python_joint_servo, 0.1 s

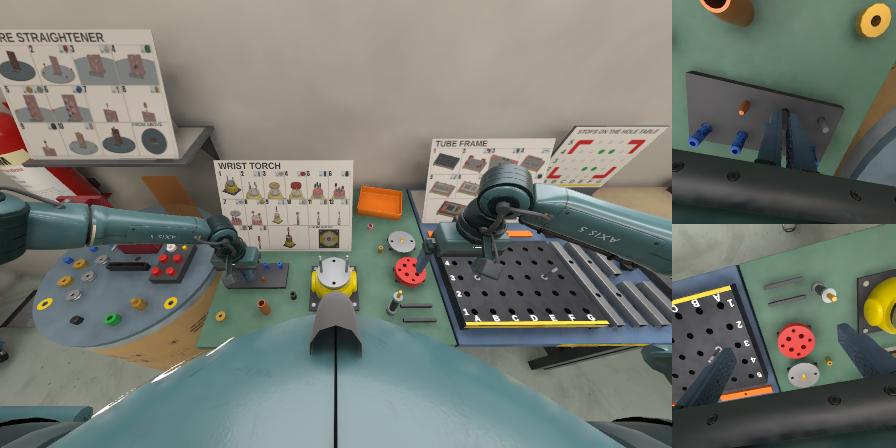R joints 60 62 -68 127 -104 94 -119, 353 -238 227, 0 1 -100, 0 100 1, 110. L joints 80 44 -124 91 -100 50 -127, 431 262 41, 0 -1 -100, -1 100 -1, 7. Torso joints 499. Base. Head 0 49. Camera 108 0 644, 66 0 -75, 0 -100 0
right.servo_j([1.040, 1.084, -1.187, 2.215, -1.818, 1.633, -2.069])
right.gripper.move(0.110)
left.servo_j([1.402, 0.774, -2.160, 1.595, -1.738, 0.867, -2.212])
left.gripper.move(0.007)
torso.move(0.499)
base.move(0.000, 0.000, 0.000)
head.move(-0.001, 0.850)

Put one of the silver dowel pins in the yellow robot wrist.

right.servo_j([1.039, 1.084, -1.187, 2.214, -1.818, 1.632, -2.070])
left.servo_j([1.443, 0.766, -2.145, 1.647, -1.733, 0.916, -2.168])
left.gripper.move(0.000)
head.move(-0.002, 0.849)
